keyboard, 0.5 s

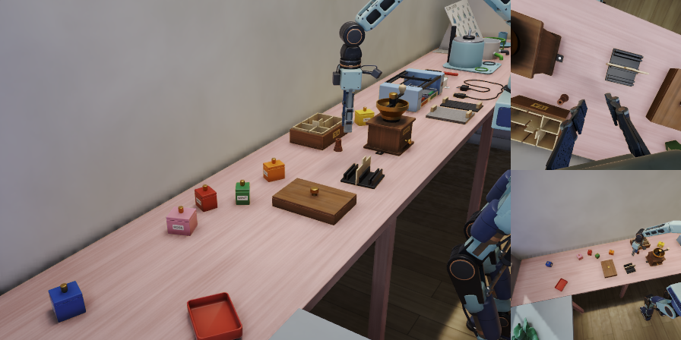R 276 584 1562, 0 100 1, -3 1 -100, 44. Base. Camera 1504, -1 43 90, 100 3 0

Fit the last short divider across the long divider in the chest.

> d27 f8 s77 k1 e20
